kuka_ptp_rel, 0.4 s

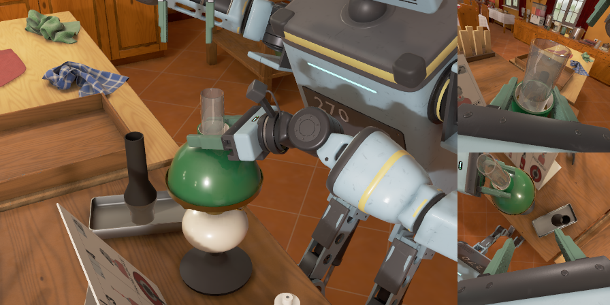R joints 137 50 -62 116 -63 106 -150, 378 -196 434, 21 22 -95, 72 -69 0, 72. L joints 106 38 -77 127 -129 32 -140, 452 -52 322, 36 -90 -26, -93 -37 0, 57. Torso joints 423. Base. Camera 960 622 825, -54 -64 -54, -77 64 0

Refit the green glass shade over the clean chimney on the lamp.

L: PTP_REL {A1 -0.23, A2 -0.02, A3 -0.13, A4 -0.08, A5 -0.23, A6 -0.10, A7 -0.14}
L: GRIP(88.5)
